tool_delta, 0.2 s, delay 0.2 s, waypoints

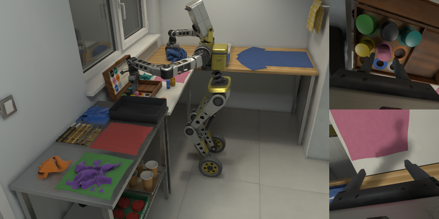R 36 817 2546, 0 100 0, -97 0 26, 110. L -262 852 1918, 0 100 0, 26 0 97, 51. Base. Camera 959, -3 48 88, 100 5 0

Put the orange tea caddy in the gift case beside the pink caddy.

R500500501 L466488500500500500500 B499500500
